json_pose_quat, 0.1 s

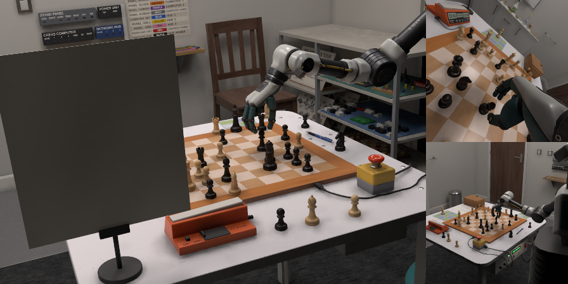R 599 -474 90, -1 0 -100, 95 -31 -1, 38, tips 15 20 125, 24 73 125, 7 73 125, -10 40 66, -21 39 59. Base. Camera 1660 635 591, -58 -74 -33, -77 63 -7
{"arm": {"position": [0.599, -0.474, 0.090], "rotation": [0.002, -0.808, -0.589, 0.002], "gripper": 0.038, "thumb": [0.015, 0.020, 0.125], "index": [0.024, 0.073, 0.125], "middle": [0.007, 0.073, 0.125], "ring": [-0.010, 0.040, 0.066], "little": [-0.021, 0.039, 0.059]}, "base": [0.000, 0.000, 0.000]}

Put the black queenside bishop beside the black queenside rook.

{"arm": {"position": [0.599, -0.474, 0.073], "rotation": [0.001, -0.808, -0.588, 0.001], "gripper": 0.030, "thumb": [0.015, 0.025, 0.125], "index": [0.024, 0.068, 0.125], "middle": [0.007, 0.068, 0.125]}}
